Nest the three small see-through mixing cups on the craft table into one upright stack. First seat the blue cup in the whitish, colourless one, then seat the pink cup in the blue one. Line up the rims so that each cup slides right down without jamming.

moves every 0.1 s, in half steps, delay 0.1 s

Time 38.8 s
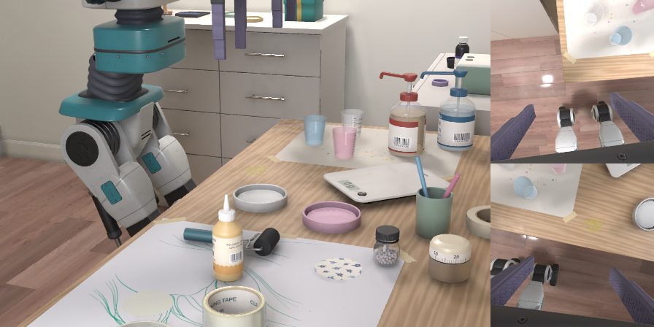C519 R491575665500600500469500405128e423518634 L524570744500600500469500405128e517503819

hold
R506504505
R518510513499500497492
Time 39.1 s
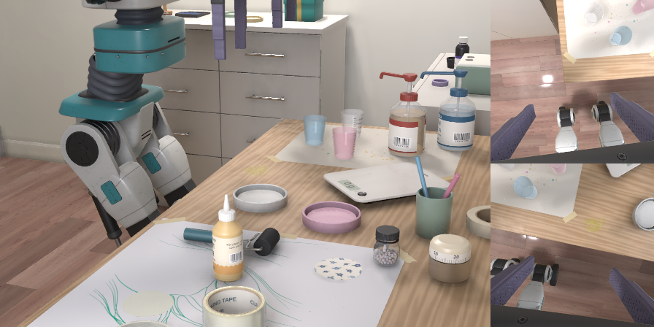C519 R491575665500600500469500405128e424518633 L524570744500600500469500405128e517503819

R534522522498498495500
R551532532499496493483
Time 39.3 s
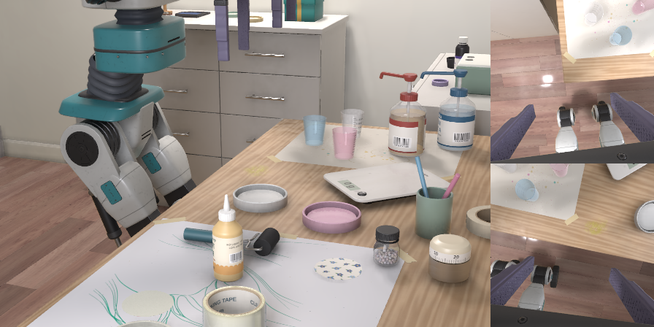C519 R493576667501600499469500405126e425518634 L524570744500600500469500405128e517503819

R565538541498496490500
R573544547497496488490
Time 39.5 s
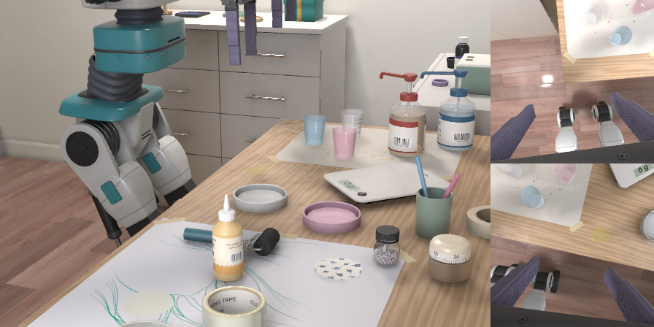C519 R500580671504600499471500404111e430518635 L524570744500600500469500405128e517503819

R578546551498494486500
R580546552498494486491e563504526
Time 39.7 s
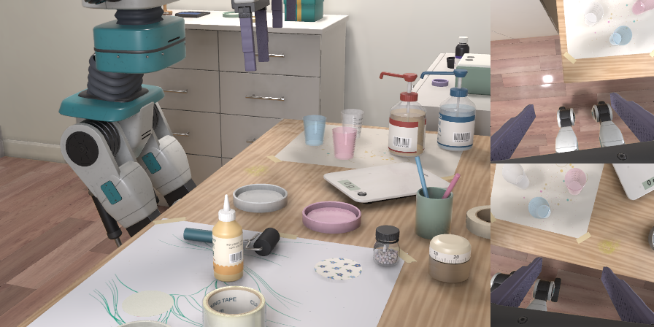C519 R508585676508600498473500404101e437518637 L524570744500600500469500405128e517503819

R578546551498496486500e563504531
R579548549496496485494e562510533
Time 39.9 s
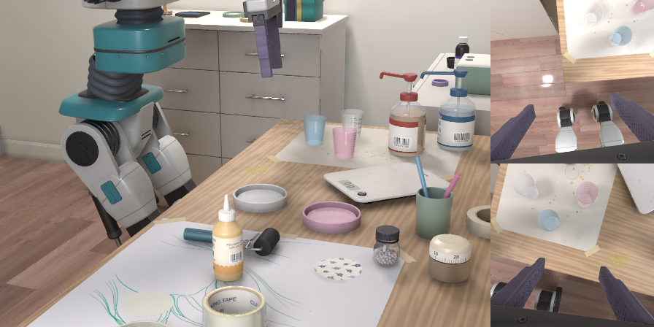C519 R516590682513599497475500403092e444519640 L524570744500600500469500405128e517503819

R574550545496494485500e558516533
R568552540498494486500
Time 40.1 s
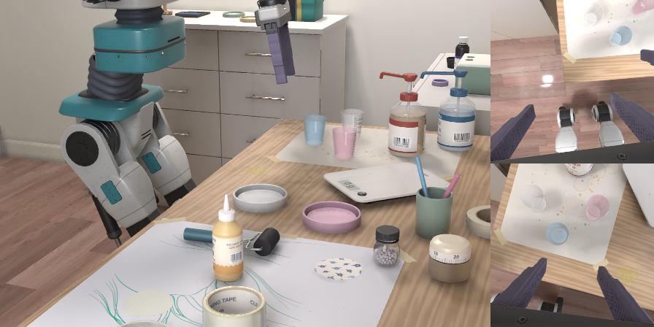C519 R525596687518598496476500403086e451520644 L524570744500600500469500405128e517503819

R557556530499496488500
R548558520499498493500
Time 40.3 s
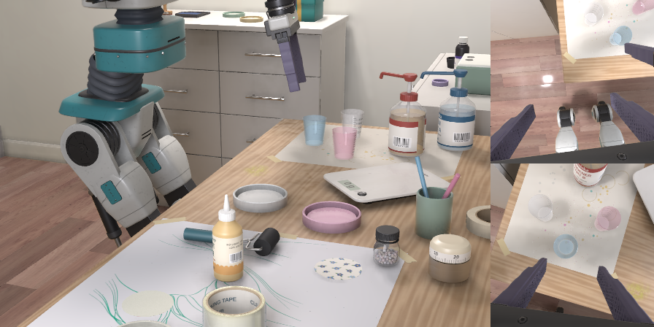C519 R532601691522597495479500402086e457522648 L524570744500600500469500405128e517503819

R534552511498500495500
R520540505
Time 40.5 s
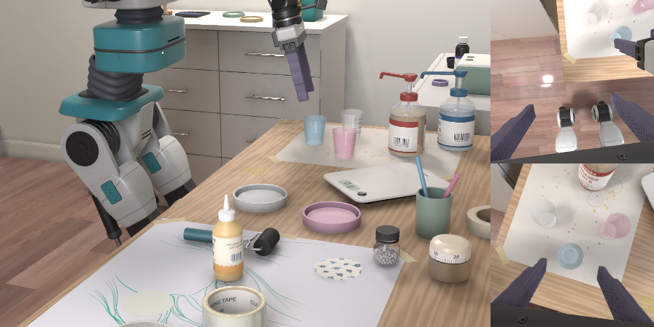C519 R536608693524597495479500402086e462525651 L524570744500600500469500405128e517503819

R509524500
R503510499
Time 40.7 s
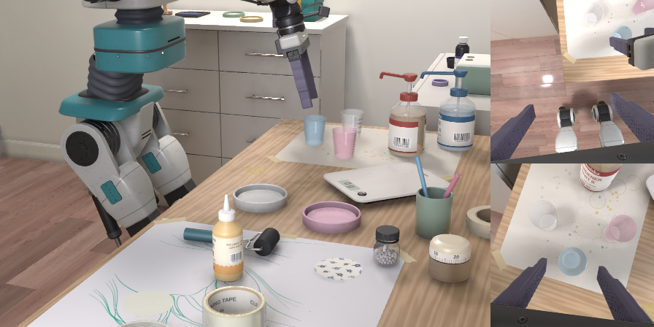C519 R538612694525597494479500402086e464528652 L524570744500600500469500405128e517503819

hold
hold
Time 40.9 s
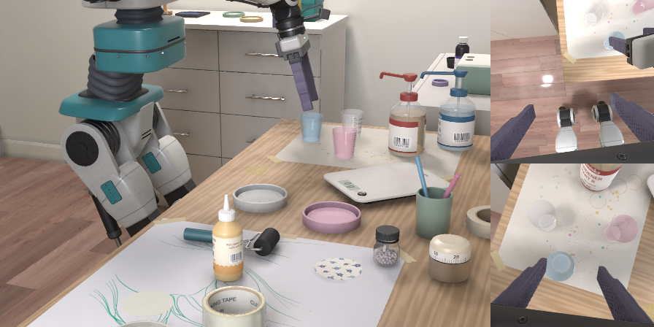C519 R538612694525597494479500402086e464529652 L524570744500600500469500405128e517503819

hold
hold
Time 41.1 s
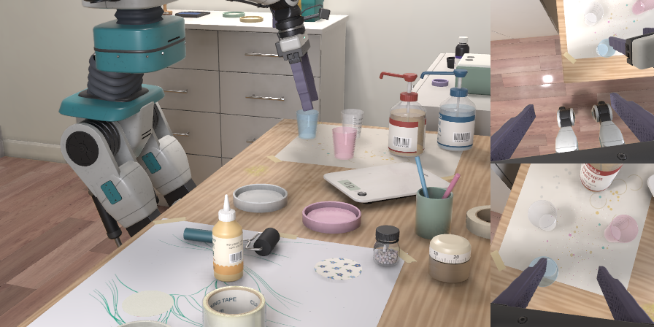C519 R538612694525597494479500402086e464529652 L524570744500600500469500405128e517503819

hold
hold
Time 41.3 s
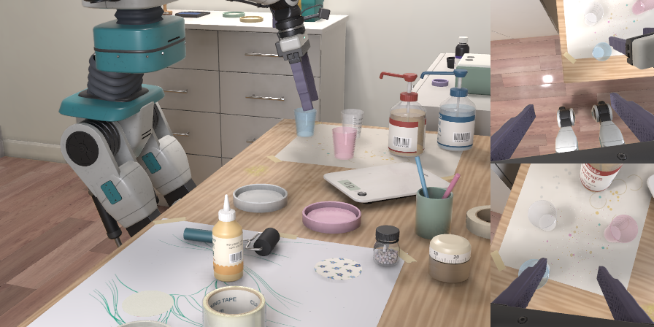C519 R538612694525597494479500402086e464529652 L524570744500600500469500405128e517503819

R497502516
R494504532
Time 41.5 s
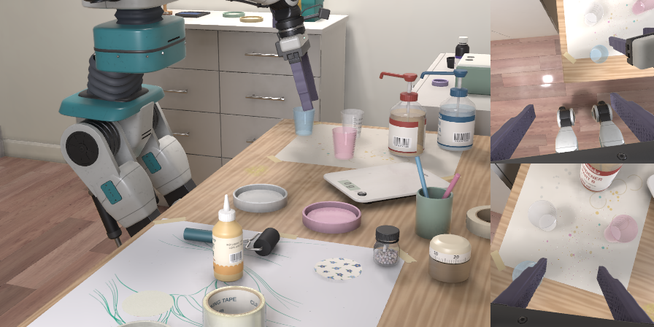C519 R538612694525597494479500402086e464529652 L524570744500600500469500405128e517503819

R491506544
R490508546
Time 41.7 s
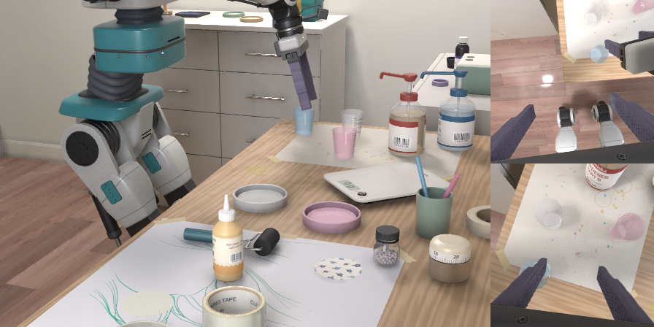C519 R537613698525597494479500402086e465529653 L524570744500600500469500405128e517503819

R494516537
R498522528500498500484
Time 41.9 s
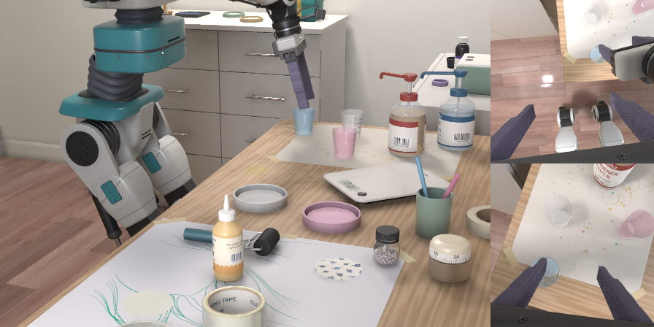C519 R536614703525597494479500402086e467529655 L524570744500600500469500405128e517503819

R504532515
R507536508500500500475
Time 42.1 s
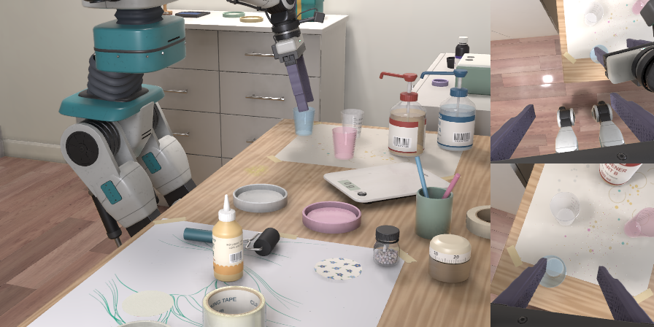C519 R536617706525597494479500402086e469530657 L524570744500600500469500405128e517503819

R508534502
R507528499
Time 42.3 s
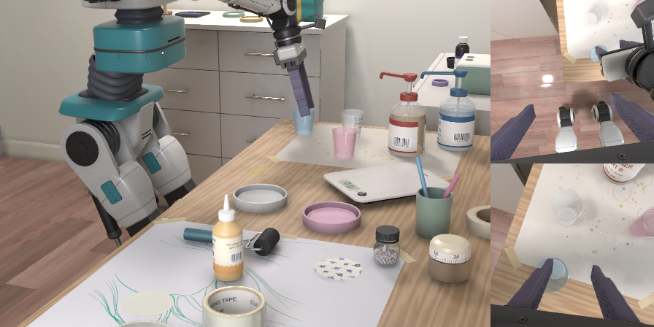C519 R537621706525597494479499402061e470532658 L524570744500600500469500405128e517503819

R501520498
R496520498
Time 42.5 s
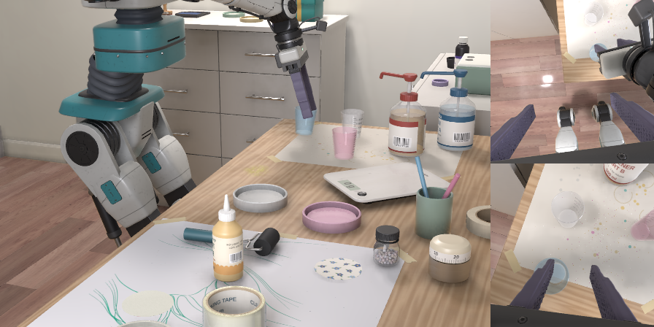C519 R539621706527596495479501402061e471533659 L524570744500600500469500405128e517503819

hold
hold
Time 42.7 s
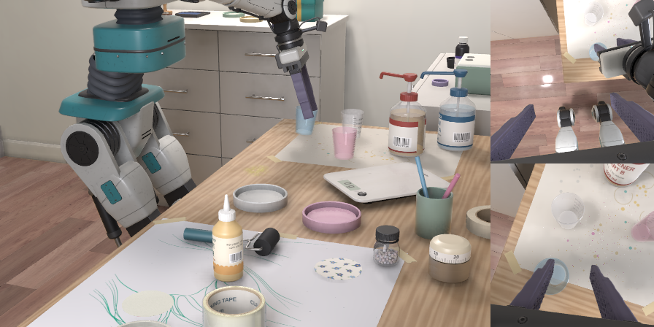C519 R539621706528596495479501402061e471534659 L524570744500600500469500405128e517503819

R490500498 L505500513
R490484498499500506509 L511500529
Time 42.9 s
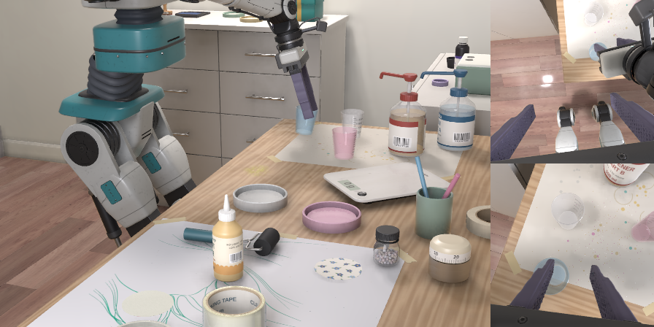C519 R539621706528596495479501402061e471534659 L524570745500600500469500405128e517503819

R495468502e499474502 L516500551
R496458509499498502522 L521498569
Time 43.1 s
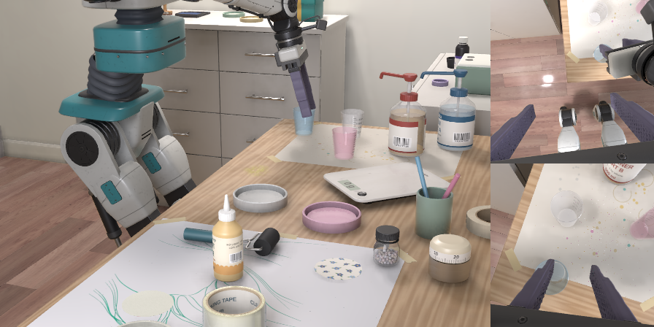C519 R538619706526597495479501402061e470533658 L526570749500600500469500405128e517503822

R492470523 L523500579
R487486534498500499516 L524500577
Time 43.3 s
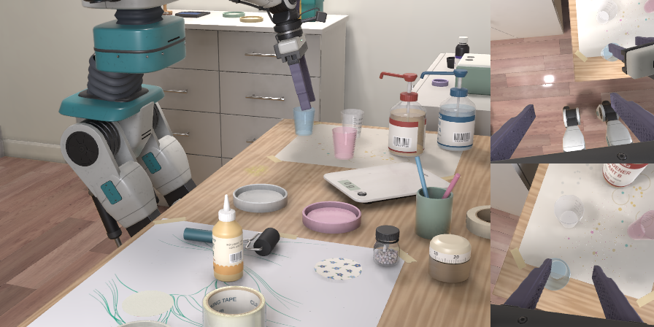C519 R538615707525597495479500402080e470529659 L528570757500600499470500405128e517504829

R486494540 L519500559
R486496535500500500500 L511500538
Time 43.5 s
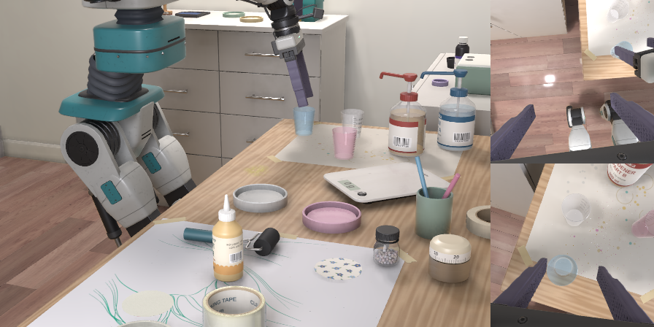C519 R536614711526596494479500402085e471528660 L531570765500600499469499405128e517505837

R491500520 L506500516
hold
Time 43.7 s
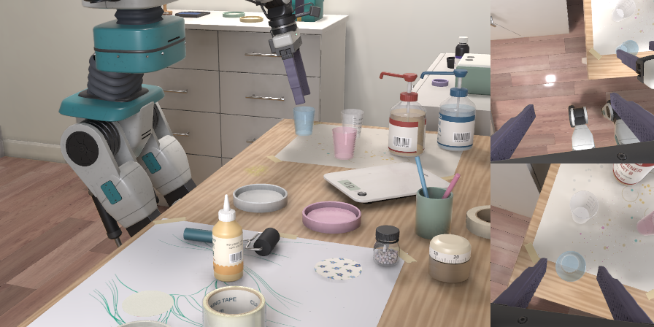C519 R535614715526596494479500402085e472528662 L532570768500600499470499405128e516506841

L500500500
R500500500
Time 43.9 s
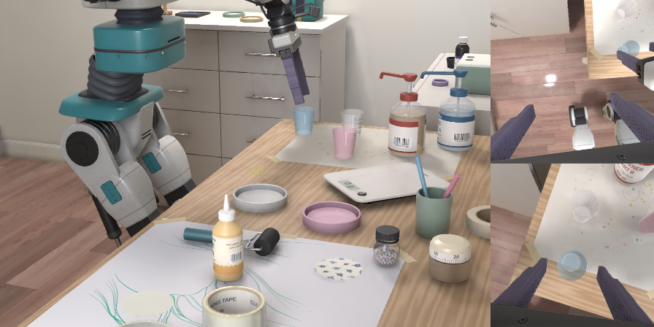C519 R535614715526596495479500402085e473528662 L532570768500600500469500405128e516506842

R502502501500500500484
R503512499
R503524499
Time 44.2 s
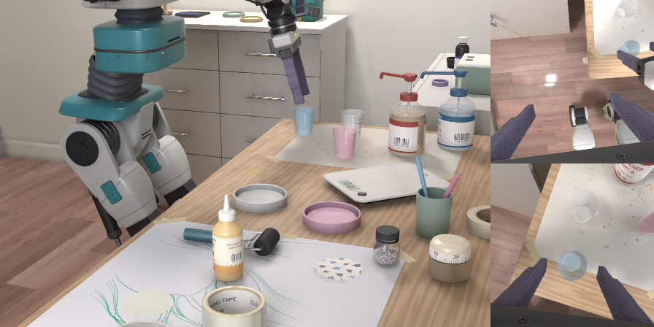C519 R535614715526596495479500402085e473528662 L532570768500600500469500405128e516506842

R505532498
R507536499500500500491
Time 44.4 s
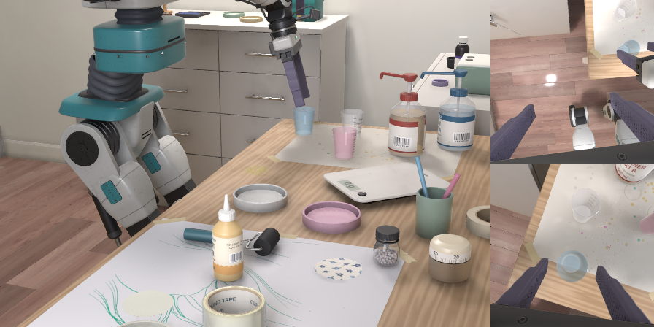C519 R535616715526597495479500402071e473529662 L532570768500600500469500405128e516506842

R507532499
R505526498
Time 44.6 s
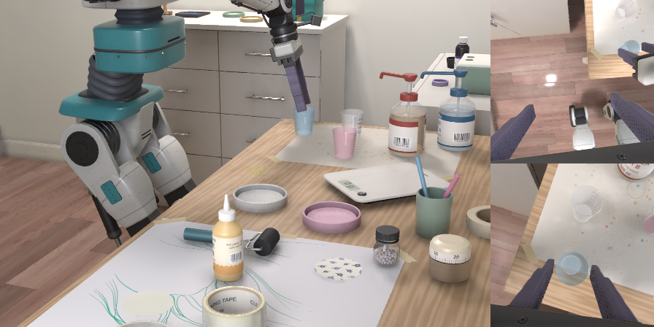C519 R536620715525597495479500402062e474532663 L532570768500600500469500405128e516506842

R503514499
hold
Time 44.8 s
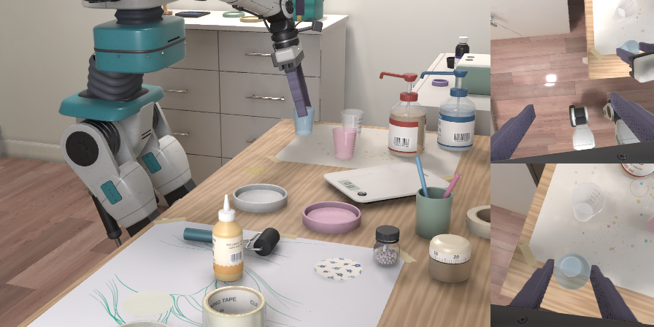C519 R536623715525597494479500402062e474533664 L532570768500600500469500405128e516506842

hold
hold
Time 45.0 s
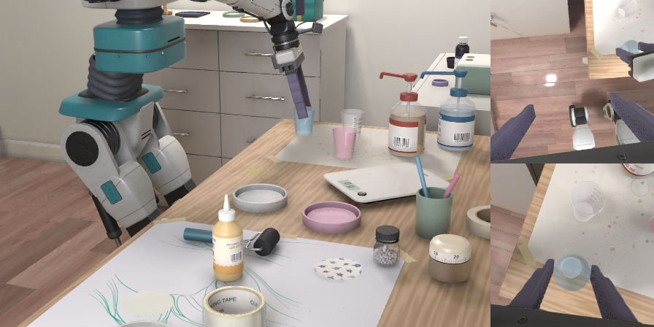C519 R536624715526597494479500402062e474534664 L532570768500600500469500405128e516506842

R500500500500500500497
R500500500500500500496
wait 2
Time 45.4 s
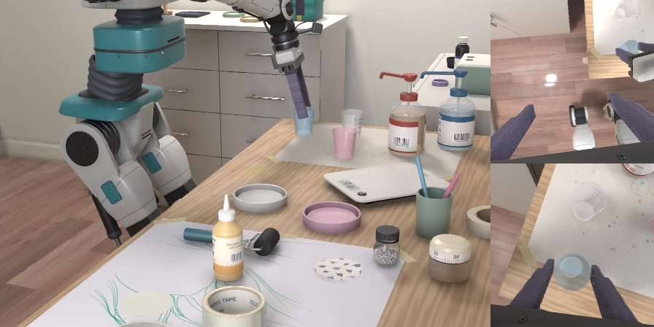C519 R536624715526597494479500402062e474534664 L532570768500600500469500405128e516506842

R500500500500500500497
hold
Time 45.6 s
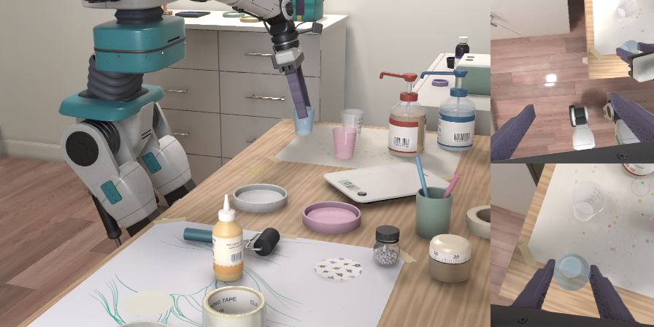C519 R536624715526597494479500402058e474534664 L532570768500600500469500405128e516506842

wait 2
R505488498
R511474496
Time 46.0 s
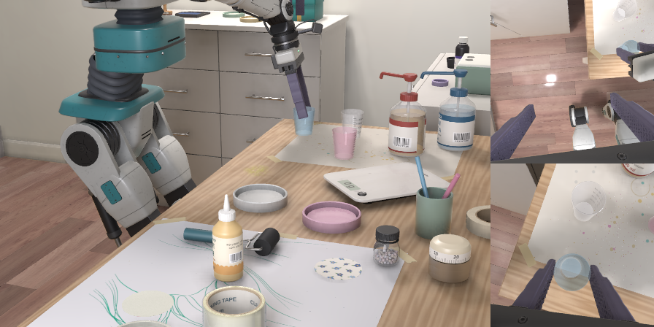C519 R536624715526597494479500402057e474534664 L532570768500600500469500405128e516506842

R518460495
R523448493
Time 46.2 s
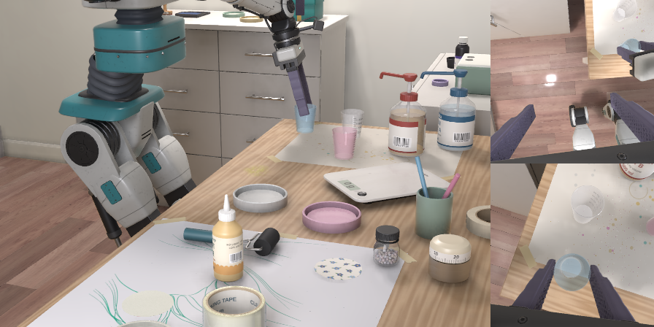C519 R537621715526597495479500402057e474532664 L532570768500600500469500405128e516506842

R528442491
R533444491
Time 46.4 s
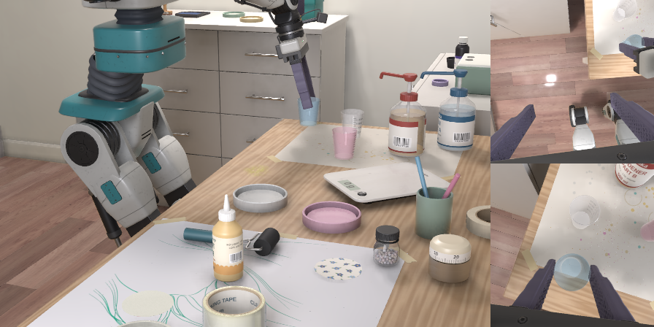C519 R540616714526597495479500402057e474530664 L532570768500600500469500405128e516506842

R535450490
R535456490
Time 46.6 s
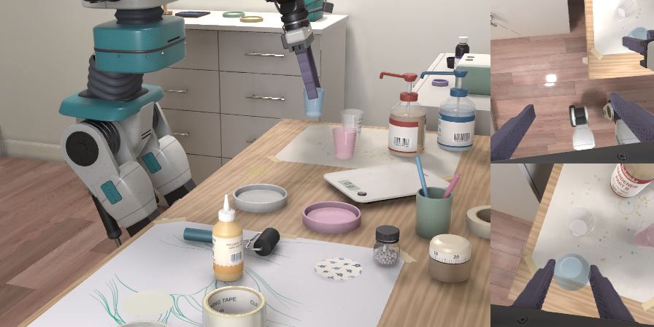C519 R543609713525597495479500402057e474528665 L532570768500600500469500405128e516506842

R535466490
R535476490
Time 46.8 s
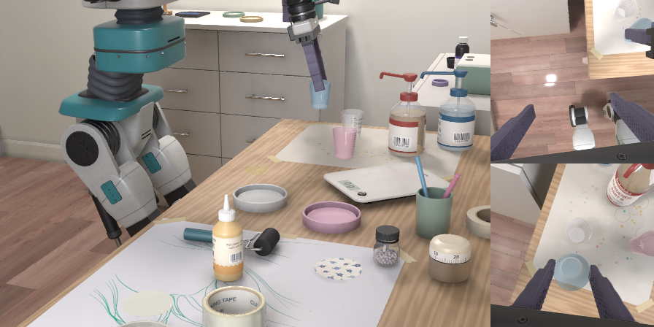C519 R547604712525597495479500402057e475526666 L532570768500600500469500405128e516506842

R538486489
R543494489
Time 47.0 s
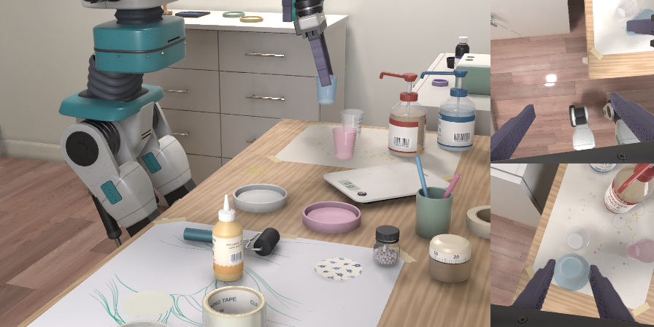C519 R551602710525597495479500402057e476526668 L532570768500600500469500405128e516506842

R549502485
R554508483
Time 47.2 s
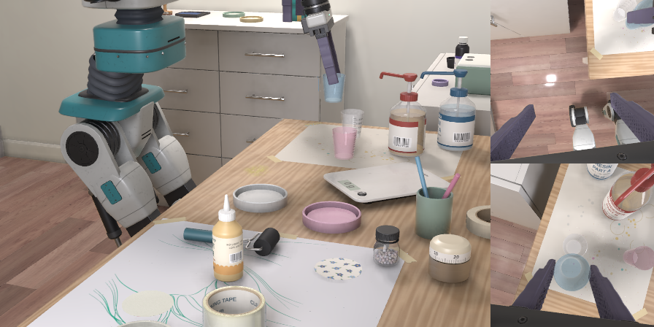C519 R556601709525597495479500402057e478526670 L532570768500600500469500405128e516506842

R545512488
R530512492
